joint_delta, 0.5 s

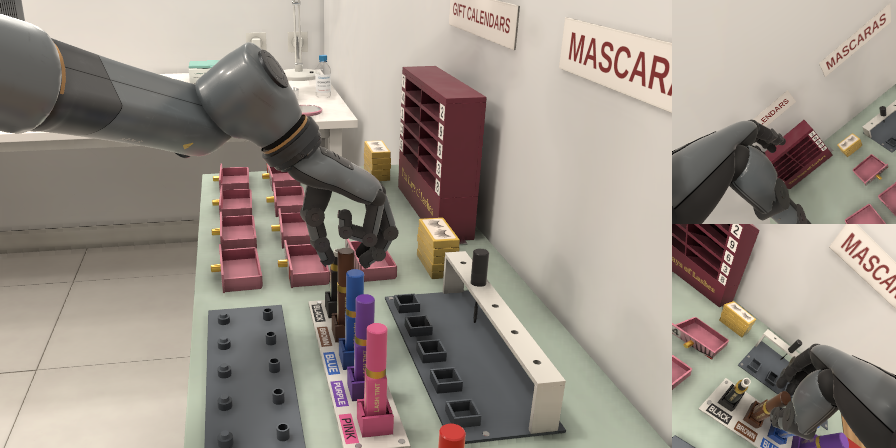R joints 44 78 -71 125 30 -55 77, 539 -220 112, -1 0 -100, 100 2 -1, 26, tips 15 26 123, 25 68 124, 6 68 124, -13 41 61. L joints 67 62 -41 127 63 -98 70, 543 113 391, 0 0 -100, -100 0 0, 96, tips 17 13 122, 29 -106 123, 6 -107 125, -18 -107 121. Torso joints 715. Base. Camera 442 -925 448, 11 91 -39, 99 -12 0

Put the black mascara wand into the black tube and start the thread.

R512517506512528512470501t501499500i500501500m500501500r500499505 L500500500501500500500500 B500500500
